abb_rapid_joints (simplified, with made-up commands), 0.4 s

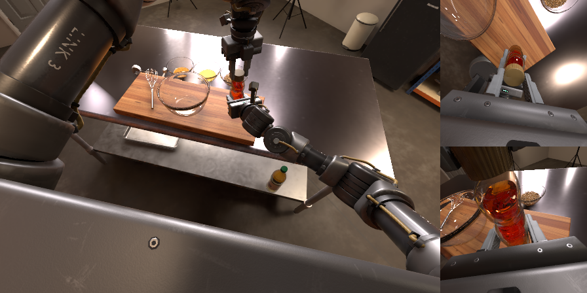R joints 45 10 -72 85 10 -44 -132, 663 68 133, 82 43 -38, 47 -88 0, 47. L joints 113 -10 -144 57 -47 48 -162, 654 64 248, 0 0 -100, 54 -84 0, 38. Torso joints 877. Camera 118 14 668, 51 11 -86, 21 -98 0
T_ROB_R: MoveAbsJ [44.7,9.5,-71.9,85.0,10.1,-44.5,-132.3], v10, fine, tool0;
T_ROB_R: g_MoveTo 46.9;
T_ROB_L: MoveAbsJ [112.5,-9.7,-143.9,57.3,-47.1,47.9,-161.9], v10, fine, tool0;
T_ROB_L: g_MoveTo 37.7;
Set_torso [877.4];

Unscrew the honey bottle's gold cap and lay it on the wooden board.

T_ROB_R: MoveAbsJ [44.7,9.6,-71.9,85.3,10.3,-44.7,-132.4], v10, fine, tool0;
T_ROB_R: g_MoveTo 39.5;
T_ROB_L: MoveAbsJ [109.8,-8.9,-136.9,52.9,-58.3,44.9,-136.0], v80, fine, tool0;
T_ROB_L: g_MoveTo 28.1;
